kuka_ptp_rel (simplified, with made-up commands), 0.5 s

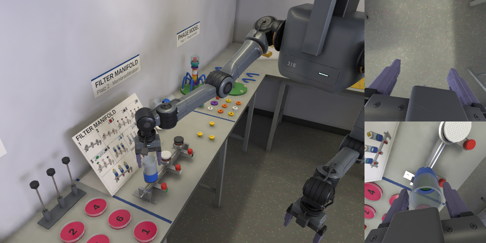R joints 56 -1 -1 33 27 -89 94, 692 -267 160, 0 -1 -100, -87 49 0, 67. L joints 1 1 2 100 6 -102 -8, 438 275 61, 0 0 -100, 0 -100 0, 94. Torso joints 524. Base. Camera 1116 437 904, -54 -63 -56, -76 65 0

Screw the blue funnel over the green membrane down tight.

R: PTP_REL {A1 -2.96, A2 2.45, A3 1.68, A4 5.47, A5 -25.20, A6 -2.19, A7 -34.54}
